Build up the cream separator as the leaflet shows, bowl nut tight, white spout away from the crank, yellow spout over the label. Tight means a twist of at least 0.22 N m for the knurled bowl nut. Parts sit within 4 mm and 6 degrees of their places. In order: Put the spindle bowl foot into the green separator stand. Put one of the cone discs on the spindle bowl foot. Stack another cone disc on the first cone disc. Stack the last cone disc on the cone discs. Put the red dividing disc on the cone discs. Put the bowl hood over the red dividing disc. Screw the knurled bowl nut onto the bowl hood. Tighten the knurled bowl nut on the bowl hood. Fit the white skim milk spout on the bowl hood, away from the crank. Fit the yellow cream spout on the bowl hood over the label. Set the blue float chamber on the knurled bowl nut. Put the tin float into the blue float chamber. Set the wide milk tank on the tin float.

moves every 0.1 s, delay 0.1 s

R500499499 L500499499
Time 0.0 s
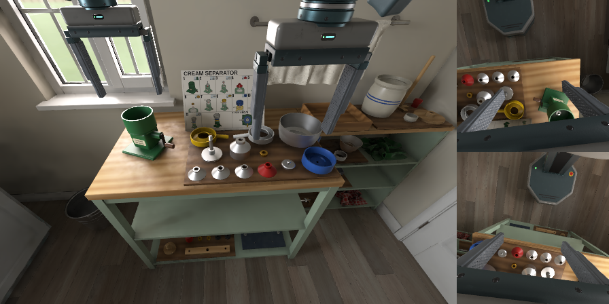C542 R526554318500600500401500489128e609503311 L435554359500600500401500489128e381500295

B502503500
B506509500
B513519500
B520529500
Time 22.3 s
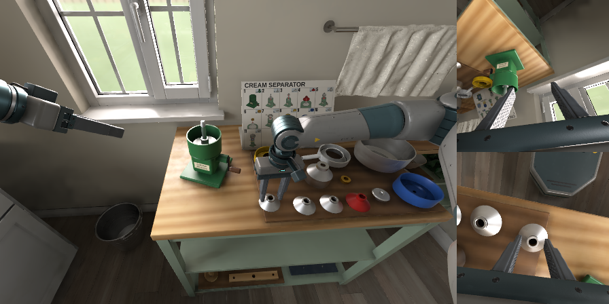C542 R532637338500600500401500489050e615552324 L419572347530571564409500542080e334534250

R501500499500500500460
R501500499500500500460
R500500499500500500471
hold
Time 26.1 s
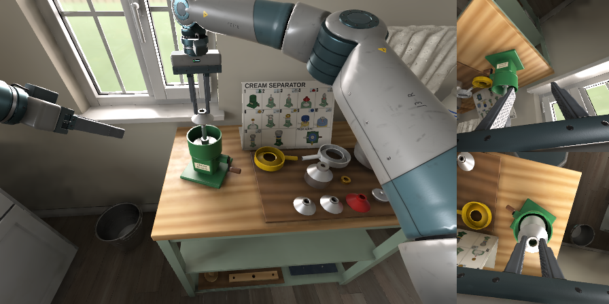C542 R476579380500600499401500489026e548523337 L419572347530571564409500542080e335534250

hold
hold
R501499499
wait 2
R500501499
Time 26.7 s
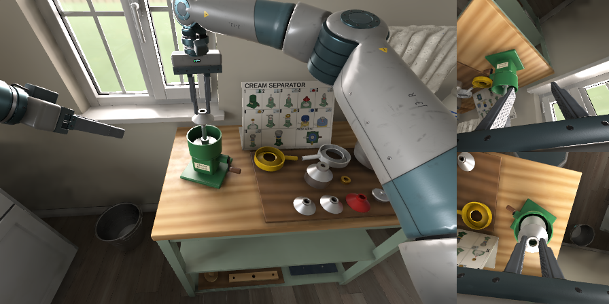C542 R476579380500600499401500489026e549523337 L419572347530571564409500542080e335534250

R499504498
R499511498
R500518498
R501525499
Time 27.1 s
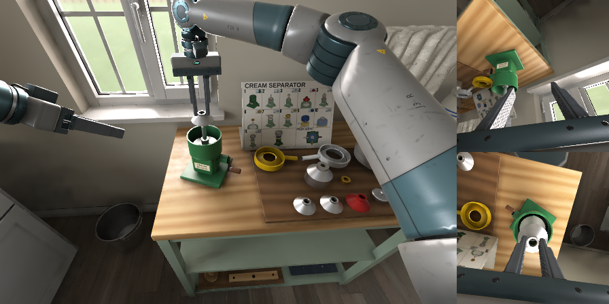C542 R475581380500600499401500489026e548524337 L419572347530571564409500542080e335534250

R501529499
R502532499
R501534498
R501533499
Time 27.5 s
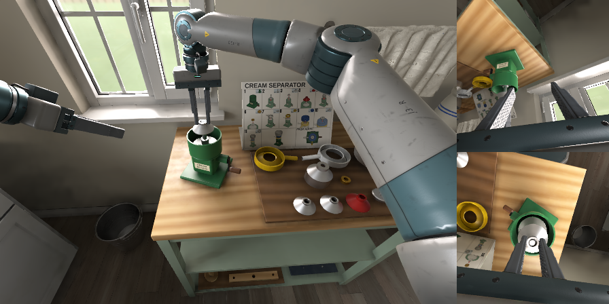C542 R475590380500600499401500489026e550528339 L419572347530571564409500542080e335534250

R501532499
R501528499
R501523499
R501518499
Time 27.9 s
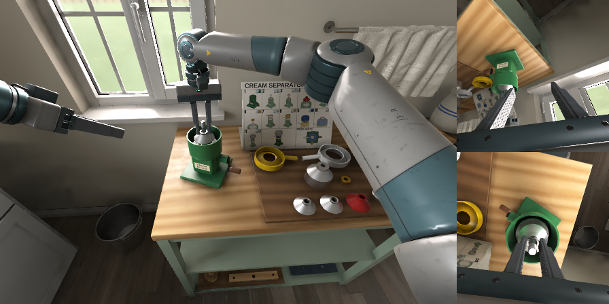C542 R475600380500600499401500489026e551534340 L419572347530571564409500542080e335534250

R501513499
R501508499
hold
hold
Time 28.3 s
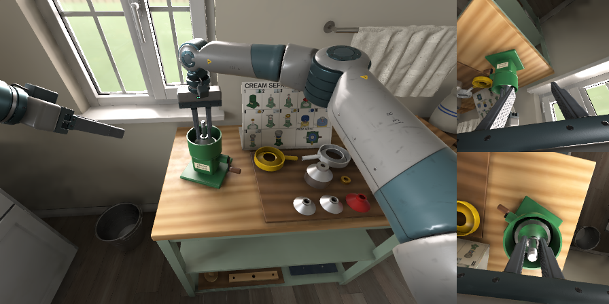C542 R475604380500600499401500489026e551537340 L419572347530571564409500542080e335534250

hold
R501501499500500500515
hold
hold
hold
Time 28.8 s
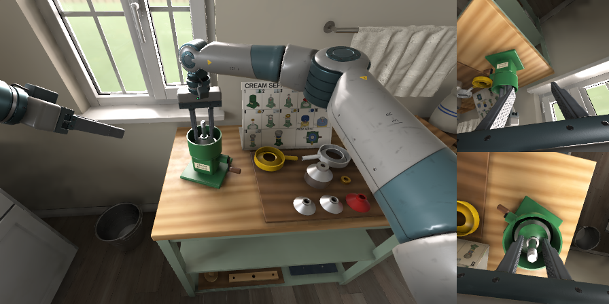C542 R475604380500600499401500489041e551537341 L419572347530571564409500542080e335534250

R502493498
R502484498
R501475499e497485496
R501468499
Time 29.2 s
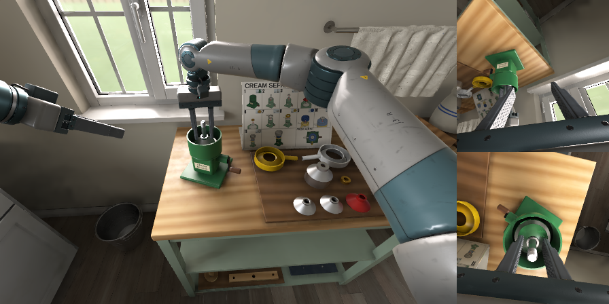C542 R475603380500600499401500489041e551536340 L419572347530571564409500542080e335534250

R501464499
R501461499
R506464497
R514469492
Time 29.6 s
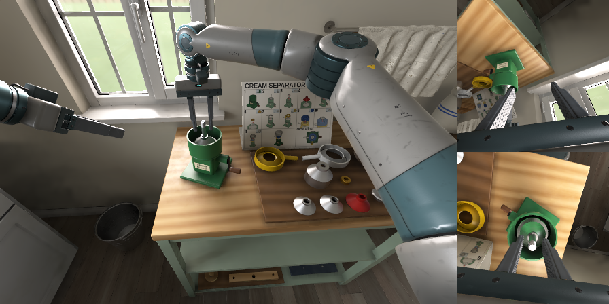C542 R475593380500600500401500489041e550530339 L419572347530571564409500542080e335534250

R528482485
R543497477
R555513471
R562524468
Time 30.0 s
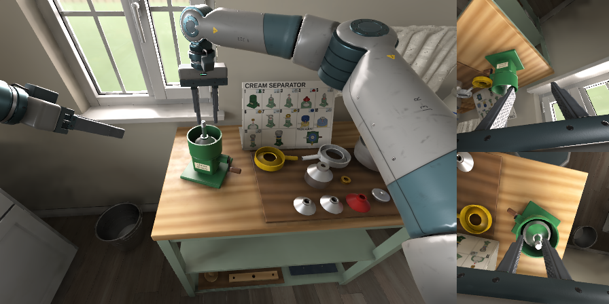C542 R482586377500600500401500489041e558526338 L419572347530571564409500542080e335534250

R564530466500500500503
R564533466e569516490
R564534465e568515486
R564534465
